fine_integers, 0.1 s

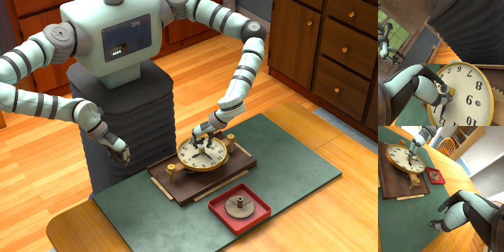R 374 -221 187, 0 1 -100, 87 50 0, 15, tips 13 20 105, 12 58 106, 5 36 62. L 417 68 125, 0 1 -100, 54 84 1, 16, tips 13 -19 105, 13 -59 106, 5 -36 62. Base. Camera 1453 -682 1264, -64 43 -63, 58 81 -3
37354,-22108,18712,-15685,-27165,-98,1479,1259,1999,10479,1236,5832,10563,519,3646,6199,41689,6794,12500,-8772,-30111,-122,1584,1326,-1941,10471,1282,-5938,10562,538,-3632,6208,0,0,0

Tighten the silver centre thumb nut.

37337,-22077,18728,-15666,-27194,-85,1490,1260,2010,10480,1226,5799,10557,509,3658,6224,41583,6872,12374,-1779,-31408,-133,1601,1339,-1922,10473,1275,-5966,10556,533,-3679,6187,9,5,1
